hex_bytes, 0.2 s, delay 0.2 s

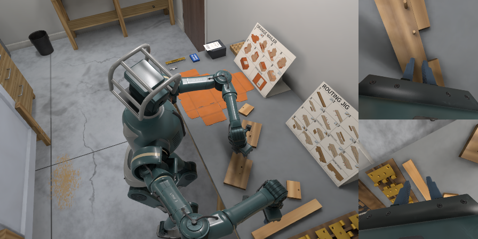R 248 1027 363, 0 100 -1, -14 1 99, 41. L 229 1129 718, 22 96 15, 62 -2 -79, 20. Base. Camera 1176, -6 76 65, 100 8 0

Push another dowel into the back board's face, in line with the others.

800800800800800800A0F7FD801818800800800D0E800800800
